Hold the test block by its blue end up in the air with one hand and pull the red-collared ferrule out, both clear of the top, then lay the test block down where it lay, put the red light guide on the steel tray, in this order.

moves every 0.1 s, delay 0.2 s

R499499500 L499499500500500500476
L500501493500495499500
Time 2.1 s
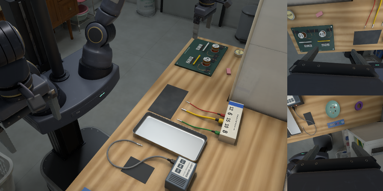C544 R437617342500600500438500422110e382564398 L565646505500600500438500422110e489570520

L501504480500488499500
L502507468500480498500
L504509458500474498500
R499500501 L506510453500471498500
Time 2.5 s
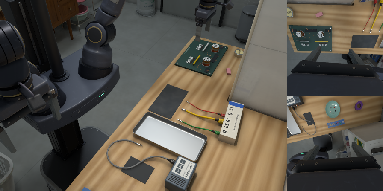C544 R437617342500600500438500422110e383564398 L565647499501600500448501414087e490570518

L509512450500468497500
L511513450500467496500
L513514451500467497500
L516515453500467497500
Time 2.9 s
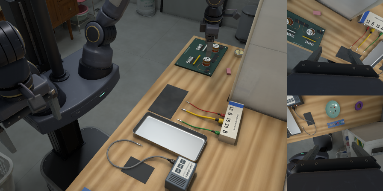C544 R437617342500600500438500422110e382564398 L569652478504600502491503400086e496572510

L519517454500467497500
L522519456500468496500
L524521460500468496500
L527524463500467497500
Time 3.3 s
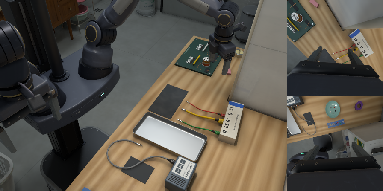C544 R437617342500600500438500422110e382564398 L576660457507600506541503409086e505579493

L529528466500467497500
L528532475500470497500
L526536482500473497500
L520533491500482497500
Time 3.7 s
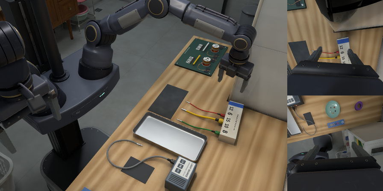C544 R437617342500600500438500422110e382564398 L588671441507599511579501439086e515596474

L512529498499492498500
L506519502
L501508502
L499501501
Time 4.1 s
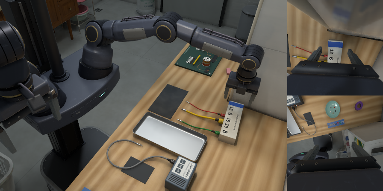C544 R437617342500600500438500422110e382564398 L596685437507599512591498458086e522617467

hold
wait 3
L499499502
hold
hold
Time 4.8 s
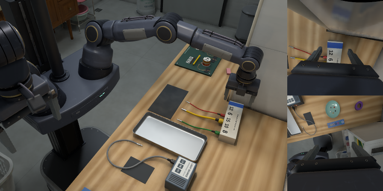C544 R437617342500600500438500422110e382564398 L596686437508599512591498458086e523618467

L498500501
L499509502
L500520503
L500527504
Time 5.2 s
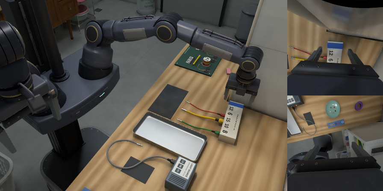C544 R437617342500600500438500422110e382564398 L596686437508599512591498458086e523617467

L501527504
L501522504500500500500
L500515503
L499507502
